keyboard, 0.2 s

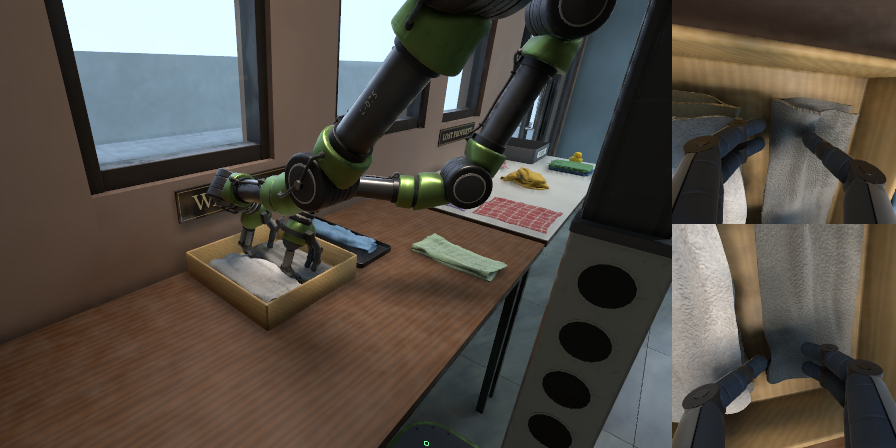R -66 503 830, 8 99 15, 65 -17 74, 37, tips 0 -27 145, 12 27 146, -12 26 146. L -192 505 943, 6 98 16, 65 -16 74, 40, tips 0 29 146, 12 -28 147, -12 -28 147. Base. Camera 546, 2 41 91, 100 -4 0

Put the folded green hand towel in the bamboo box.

R> d1 r16 w1 k1 j1 L> d1 r16 s1 k1 j1
